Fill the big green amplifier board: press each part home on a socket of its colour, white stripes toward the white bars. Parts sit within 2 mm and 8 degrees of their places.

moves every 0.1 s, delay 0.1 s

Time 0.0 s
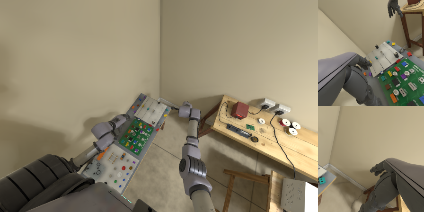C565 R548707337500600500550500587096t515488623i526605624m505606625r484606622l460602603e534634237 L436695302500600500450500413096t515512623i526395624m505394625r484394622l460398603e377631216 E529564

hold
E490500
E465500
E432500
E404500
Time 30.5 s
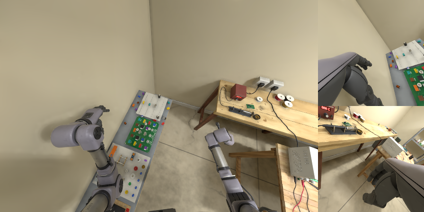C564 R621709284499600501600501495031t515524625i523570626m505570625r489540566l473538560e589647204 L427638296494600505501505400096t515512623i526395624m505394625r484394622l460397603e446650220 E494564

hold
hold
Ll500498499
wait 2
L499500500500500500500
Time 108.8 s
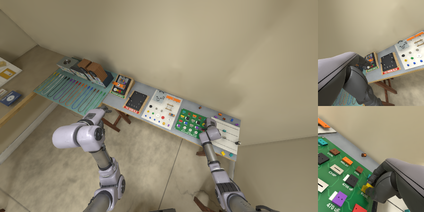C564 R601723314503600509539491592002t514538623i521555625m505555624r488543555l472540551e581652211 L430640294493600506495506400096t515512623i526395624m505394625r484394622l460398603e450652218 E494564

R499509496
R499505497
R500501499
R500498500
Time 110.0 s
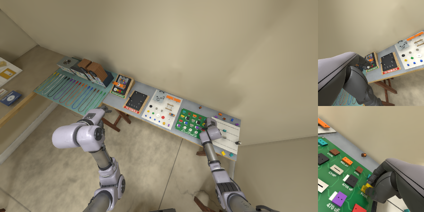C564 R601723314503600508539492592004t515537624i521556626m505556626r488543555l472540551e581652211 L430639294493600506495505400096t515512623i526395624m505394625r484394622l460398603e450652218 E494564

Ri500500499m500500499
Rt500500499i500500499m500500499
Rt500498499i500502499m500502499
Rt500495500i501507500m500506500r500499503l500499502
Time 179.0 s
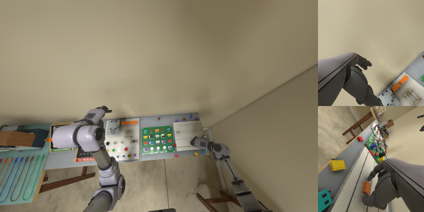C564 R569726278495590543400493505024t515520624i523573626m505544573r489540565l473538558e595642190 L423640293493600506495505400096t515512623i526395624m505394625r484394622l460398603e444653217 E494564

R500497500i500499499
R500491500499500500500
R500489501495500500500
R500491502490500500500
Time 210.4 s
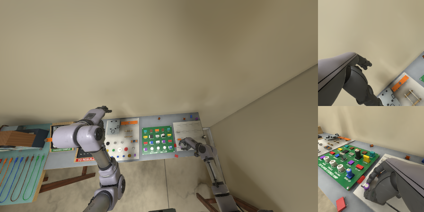C564 R541725268451583473464509593009t515530625i522564626m505544566r488541559l473539554e574649186 L423640293493600506495505400096t515512623i526395624m505394625r484394622l460398603e444653217 E494564

R500499500m500500506r500499505l500499504
R500493500m500500504
R501486499500499500500r500500502l500500502
R506485497501496500500m500500501l500500501
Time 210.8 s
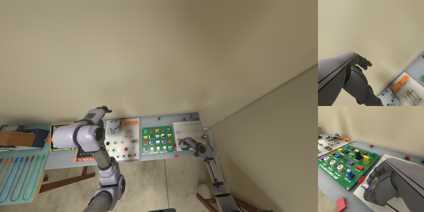C564 R541724268451582473464509593011t515528625i522565626m505543573r489540565l473538558e575649186 L423640293493600506495505400096t515512623i526395624m505394625r484394622l460398603e444653217 E494564

R512487495501493500500
R520490492501491499500
R528494488502489499500
R536497484502488499500
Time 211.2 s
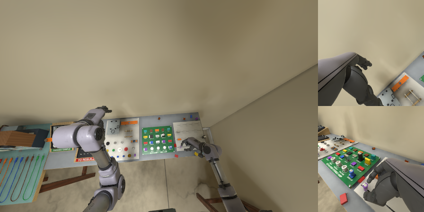C564 R547718265455584469453508588011t515528625i522565626m505543574r489540566l473538559e587645185 L423640293493600506495505400096t515512623i526395624m505394625r484394622l460398603e443653217 E494564

R541499482501487499500
R540501482501487499500
R536503484502488499500
R527507488502489499500
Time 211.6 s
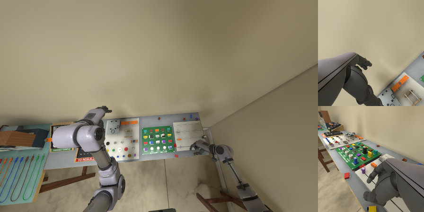C564 R563718258462585464439507579011t515528625i522565626m505543574r489540566l473538559e601638187 L423640293493600506495505400096t515512623i526395624m505394625r484394622l460398603e443653217 E494564

R519510491501491499500
R510512495500494499500
R504513498500497499500
R500509500
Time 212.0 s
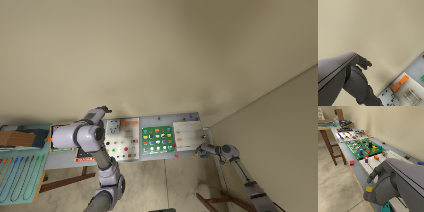C564 R572722254468586461429506570011t515528625i522565626m505543574r489540566l473538559e606635190 L424640293493600506495505400096t515512623i526395624m505394625r484394622l460398603e444653217 E494564

hold
hold
hold
R497500503t500498500i500501500
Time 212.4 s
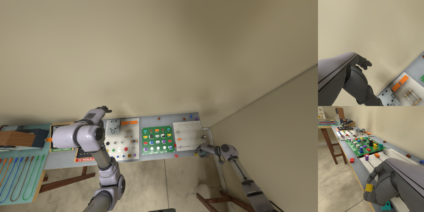C564 R573724254469587461429506570011t515528625i522565626m505543574r489540566l473538559e604637191 L423640293493600506495505400096t515512623i526395624m505394625r484394622l460398603e444653217 E494564

R495502506t500495500i501505500
R496508505t500492500i501508500
R498513502
R499513500
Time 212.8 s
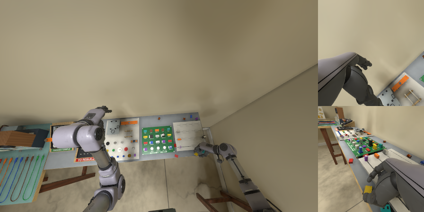C564 R571726256469586460429506570018t515523625i523570626m505543574r489540566l473538559e602639192 L423640293493600506495505400096t515512623i526395624m505394625r484394622l460398603e444653217 E494564

R500510500
R500506500
R500502500
hold
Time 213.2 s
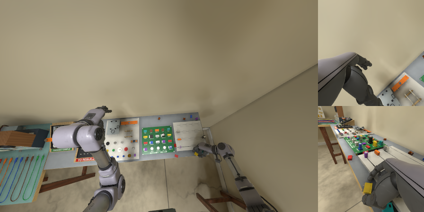C564 R571730256469586461429506570023t515520625i523573626m505543574r489540566l473538559e599641194 L423640293493600506495505400096t515512623i526395624m505394625r484394622l460398603e444653217 E494564

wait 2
Rt500503500i500498500
Rt500506500i500495500
Rt500506500
Rt500505500i500495500
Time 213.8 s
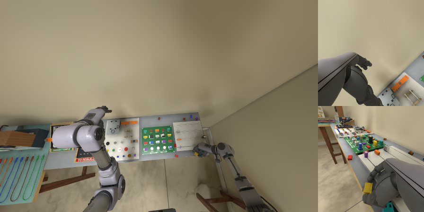C564 R571730256469587461429506570017t515525625i522569626m505543574r489540566l473538559e599641194 L423640293493600506495505400096t515512623i526395624m505394625r484394622l460398603e444653217 E494564

Rt500505500i500495500
Rt500504500i500495500
Rt500501500i500498500
Rt500506498i499493498m500500499r500500499l500500499
Rt501512496i499488496m500500497r500500497l500500497
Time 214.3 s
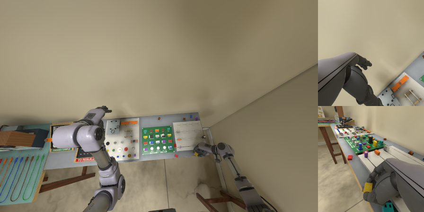C564 R571730256469587461429506570013t515527625i522566626m505543574r489540566l473538559e599641194 L423640293493600506495505400096t515512623i526395624m505394625r484394622l460398603e444653217 E494564

Rt501515496i499486495
R500499501m500500497r500500497l500500498
R500493501t502515496i499487496m500500497r500500497l500500498
R500485501501499500500m500500497l500500498
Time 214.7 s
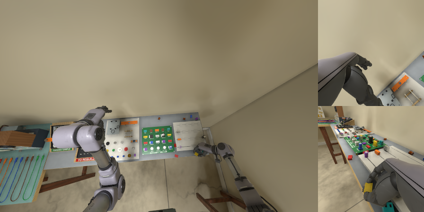C564 R571730256469586460429506570011t514528624i522564625m505543571r489540563l473538556e599641194 L423640293493600506495505400096t515512623i526395624m505394625r484394622l460398603e444653217 E494564

R500477501504498499500m500500497r500500497l500500498
R498473502507498498500
R495475506510497497500t504515496m500500497r500501497l500501498
R491480510514495496500
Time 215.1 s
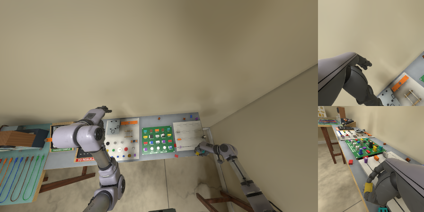C564 R570719257472590467427503568010t514529624i522564625m505544567r489540559l473538554e606635188 L424640293493600506495505400096t515512623i526395624m505394625r484394622l460398603e443653217 E494564

R488485514516494496500m500500497r500501498l500501498
R486489516516494496500
R485492519517494496500
R485494519516494496500m500501499r500502499l500501499
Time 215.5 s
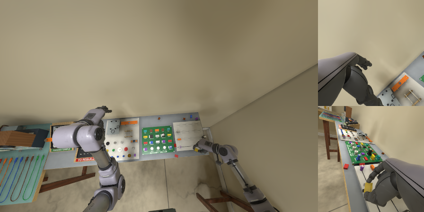C564 R565713264481597487421492560011t514529624i522564625m505544563r488542556l473539552e603636185 L423640293493600506495505400096t515512623i526395624m505394625r484394622l460398603e444653217 E494564

R485495521516494495500
R484497522517494495500
R483498523517494495500
R483499523517494495500
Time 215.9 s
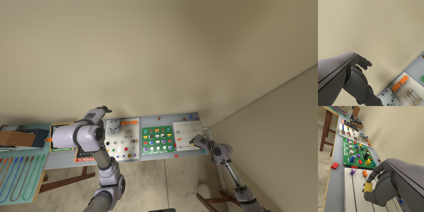C564 R560712273487599508415485551011t514529624i522564625m505545563r488543555l472540551e595640184 L423640293493600506495505400096t515512623i526395624m505394625r484394622l460398603e444653217 E494564

R483499523517494496500
R483500523516494496500
R483501523516494495500
R483502523517494495500
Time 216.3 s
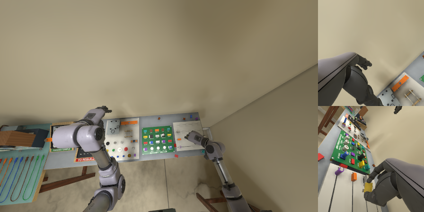C564 R551711286492593535409479536011t514529624i522564625m505545563r488543555l472540551e581647186 L423640293493600506495505400096t515512623i526395624m505394625r484394622l460398603e444653217 E494564

R484502522517494495500
R484502522517494495500
R484503522516494495500
R486504522517494495500
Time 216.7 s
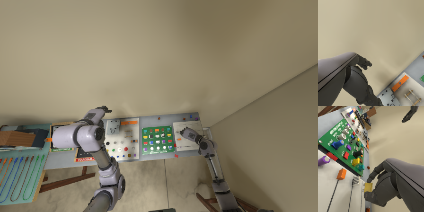C564 R544712297494582557405478522011t514529624i522564625m505545563r488543555l472540551e572651191 L423640293493600506495505400096t515512623i526395624m505394625r484394622l460398603e444653217 E494564

R487505520517494495500
R487507518516494496500
R488510516516493496500
R491512514516494495500
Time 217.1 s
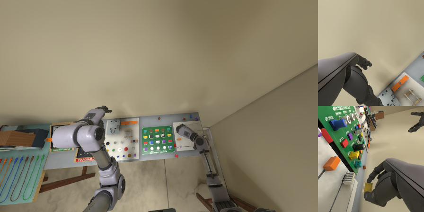C564 R538714306493566575402481508011t514529624i522564625m505545563r488543555l472540551e568653197 L423640293493600506495505400096t515512623i526395624m505394625r484394622l460398603e444653217 E494564

R494516509514495496500
R496520505511496497500
R499518503506497498500
R500514501t505515496i499486496
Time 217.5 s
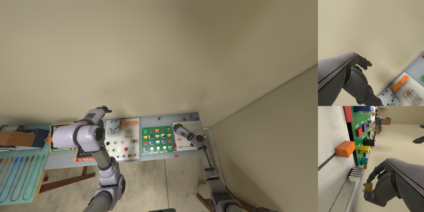C564 R535720310491552585401485499011t514529624i522564625m505545563r488543555l472540551e568653202 L423640293493600506495505400096t515512623i526395624m505394625r484394622l460398603e444653217 E494564

R500508500
R500503500500500500500
hold
hold
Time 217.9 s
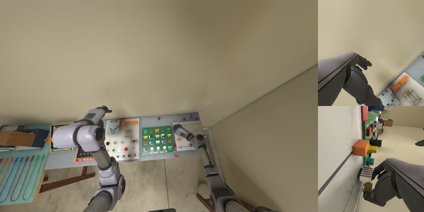C564 R535724310490550586401486497011t516529624i522565626m505545563r488543555l472540551e568654205 L423640293493600506495505400096t515512623i526395624m505394625r484394622l460398603e444653217 E494564

R501501499t501512497i499488496
R501503498500499501500t501508498i499492497
R500504498t500506499i499493498m500500501r500499501
R500503500t501506499r500499502l500500501
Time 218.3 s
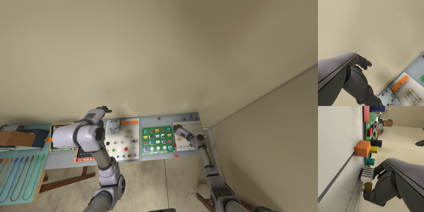C564 R535725310489550586401485497011t516529624i522565626m505545563r488543555l472540551e569654206 L423640293493600506495505400096t515512623i526395624m505394625r484394622l460398603e444653217 E494564

R499504500i499493498m500500502
R500505500
hold
hold
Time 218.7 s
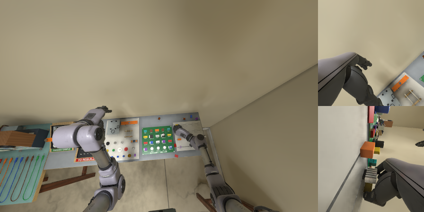C564 R535726310489550586401485496012t516528625i522565625m505545565r488542557l472540552e569654207 L423640293493600506495505400096t515512623i526395624m505394625r484394622l460398603e444653217 E494564

hold
Rt501504499i500497499
Rt501500500i500499500
Rt500499500i500501500
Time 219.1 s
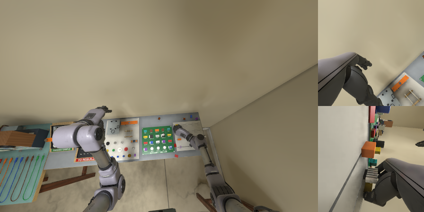C564 R535726310489550586401485496013t516528625i522565625m505545565r488542557l472540552e569654207 L423640293493600506495505400096t515512623i526395624m505394625r484394622l460398603e444653217 E494564

Rt500499500
Rt500499500i500501500
Rt500499500i500501500
Rt500495500i500504500
Rt500494500i501506500m500499504r500498504l500499504
Rm500499507r500498506
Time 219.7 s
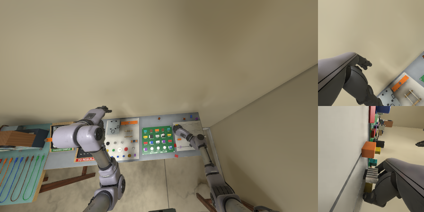C564 R535727310489550586401485496019t515523625i522569626m505544565r488542558l472540552e569654207 L423640293493600506495505400096t515512623i526395624m505394625r484394622l460398603e444653217 E494564

Ri500502500m500499507r500498506l500499505
Rm500500505r500499504l500499504
Rr500500503
R500496500l500499502
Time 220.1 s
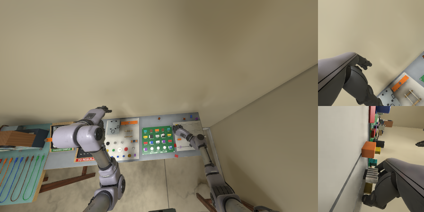C564 R535727310489550586401485496023t515520625i523573626m505543573r489540565l473538558e569654207 L423640293493600506495505400096t515512623i526395624m505394625r484394622l460398603e444653217 E494564

R500490500m500500501
R501484499498499500500
R503479497495498499500
R509479492492498498500
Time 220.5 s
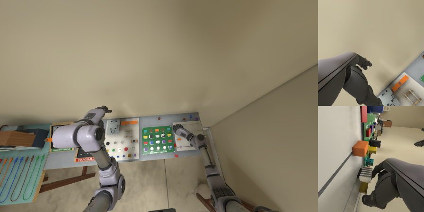C564 R535721309488552584401485496023t515520625i523573626m505543574r489540566l473537560e570653203 L423640293493600506495505400096t515512623i526395624m505394625r484394622l460398603e444653217 E494564

R515483486488497497500
R521486480485496496500
R526490476485496495500
R530493471484495495500
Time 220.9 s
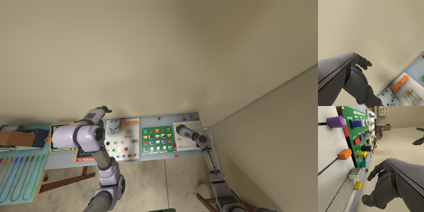C564 R543714302487568572401489493023t515520625i523573626m505543574r489540566l473537560e577651196 L423640293493600506495505400096t515512623i526395624m505394625r484394622l460398603e443653217 E494564

R532495469483495496500
R533496468483495496500
R534497467484495496500
R534499467484495496500
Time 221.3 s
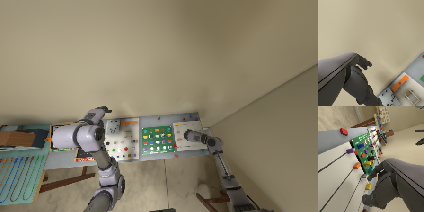C564 R555713289488583555401494488023t515520625i523573626m505543574r489540566l473537560e589646193 L423640293493600506495505400096t515512623i526395624m505394625r484394622l460398603e443653217 E494564

R534500468483495496500
R532501469483495496500
R532503470483495495500
R529505472484495495500
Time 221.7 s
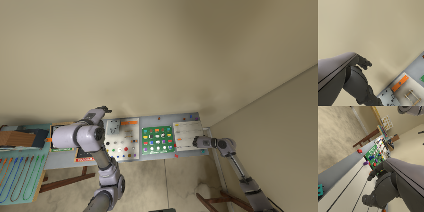C564 R570713274490594532402496482023t515520625i523573626m505543574r489540566l473537560e605637192 L423640293493600506495505400096t515512623i526395624m505394625r484394622l460398603e443653217 E494564

R525507476484495496500
R521511480485495496500
R515515487487496497500
R507517493491497498500
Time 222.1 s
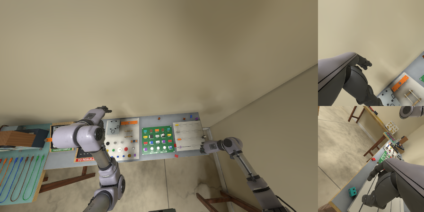C564 R582717262496600509403498475023t515520625i523573626m505543574r489540566l473537560e609634196 L424640293493600506495505400096t515512623i526395624m505394625r484394622l460398603e444653217 E494564

R502515498495498498500
R500511499
hold
hold
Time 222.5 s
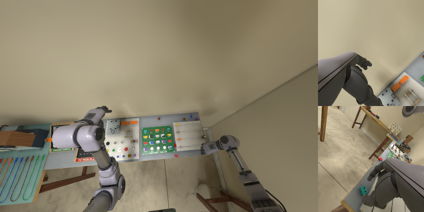C564 R584723260498600499404498472023t515520625i523573626m505543574r489540566l473537560e603639199 L423640293493600506495505400096t515512623i526395624m505394625r484394622l460398603e444653217 E494564

R500500501500500500500
hold
R500500500
R500504500
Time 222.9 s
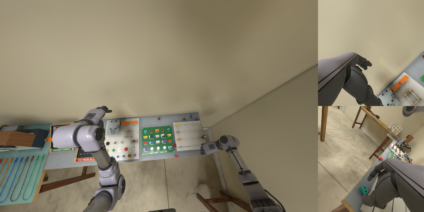C564 R584723260498600499404498472023t515520625i523573626m505543574r489540566l473537560e603639200 L423640293493600506495505400096t515512623i526395624m505394625r484394622l460398603e444653217 E494564

R500510501
R499514501
R500514501
R500511501
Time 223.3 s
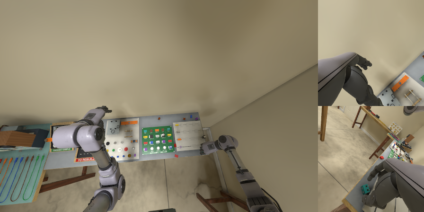C564 R584728260498600499404498472023t515520625i523573626m505543574r489540566l473537560e599642202 L423640293493600506495505400096t515512623i526395624m505394625r484394622l460398603e444653217 E494564

R500505500
Rt499500500
hold
hold
Rt500504500i500496500
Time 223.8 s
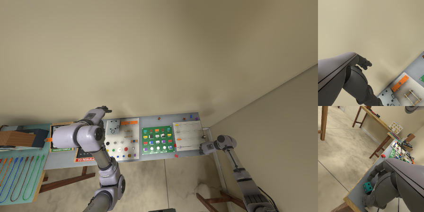C564 R584730261498600499404498472023t515521625i523573626m505543574r489540566l473537560e599643202 L423640293493600506495505400096t515512623i526395624m505394625r484394622l460398603e444653217 E494564

Rt500505500i500495500
Rt500505500i500495500
Rt500506500i500495500
Rt500506500i500495500
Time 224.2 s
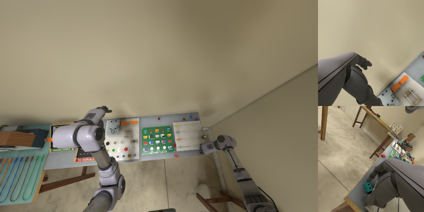C564 R585730261499600499404499472018t515522625i522567626m505543574r489540566l473537560e599643202 L424640293493600506495505400096t515512623i526395624m505394625r484394622l460398603e444653217 E494564

Rt500507500i500495500
Rt500507499i500494500
Rt500506499i500497499
Rt500510497i499493497m500500498r500500498l500500498
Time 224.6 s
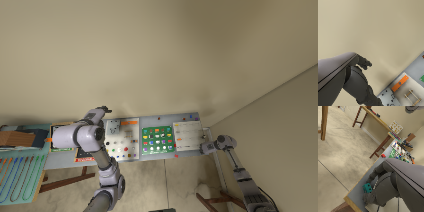C564 R585729261499600499404499472014t515524625i522563626m505543574r489540566l473537560e599643202 L423640293493600506495505400096t515512623i526395624m505394625r484394622l460398603e444653217 E494564

Rt501514496i499489496m500500497r500500497
R499498500m500500497r500500497l500500497
R499491500t502513497m500500497r500500497
R499485501500502500500t502509498i499492497m500500497r500500497l500500498
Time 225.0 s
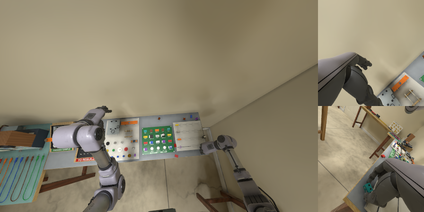C564 R584729261498600499404498472012t514527624i522563626m505543571r489540563l473537557e599642202 L423640293493600506495505400096t515512623i526395624m505394625r484394622l460398603e444653217 E494564

R498482503500507500500t503505499i500494498m500500497r500500497l500500498
R494484507500511501500m500500497r500501498l500500498
R491487513500515501500l500501498
R488492517500517500500t501506499
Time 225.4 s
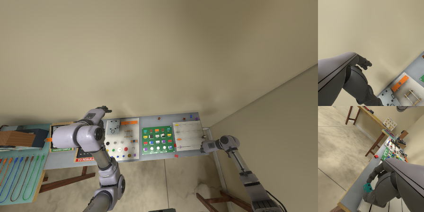C564 R582721264498600499401498488013t515526624i522564625m505543567r488541559l473538554e604638198 L423640293493600506495505400096t515512623i526395624m505394625r484394622l460398603e443653217 E494564

R485495520500517500500
R483497521500517500500
R483498523500518500500
R483499524500518500500
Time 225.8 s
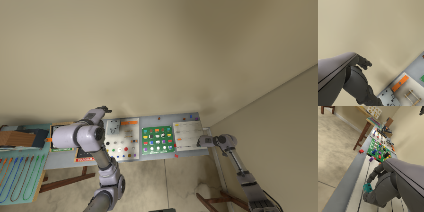C564 R576719272498600499401498511013t515526624i522563625m505543567r488541559l473538553e602640198 L423640293493600506495505400096t515512623i526395624m505394625r484394622l460398603e444653217 E494564

R483499524500518500500
R483500523500518500500
R483500523500518500500
R484501522500517500500
